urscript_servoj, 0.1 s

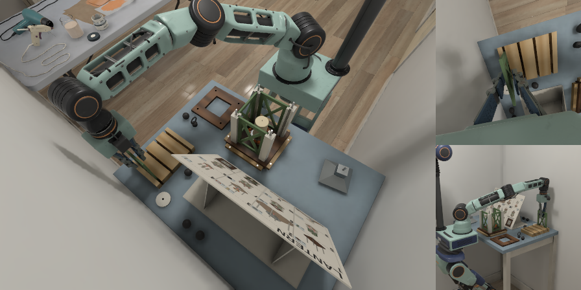R joints -144 -65 -115 44 -55 92 -87, 668 -181 125, 0 0 -100, -100 0 0, 22. Torso joints 283. Base. Camera 692 203 698, -33 -33 -88, -63 78 -6
servoj([-2.5136, -1.1409, -2.0121, 0.7684, -0.9661, 1.6028, -1.5233])
rq_move(214)
set_torso([0.283])
set_base([0.000, 0.000, 0.0000])

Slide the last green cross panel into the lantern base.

servoj([-2.4941, -1.1499, -2.0556, 0.8339, -0.9382, 1.5284, -1.5072])
set_base([0.000, 0.000, 0.0001])
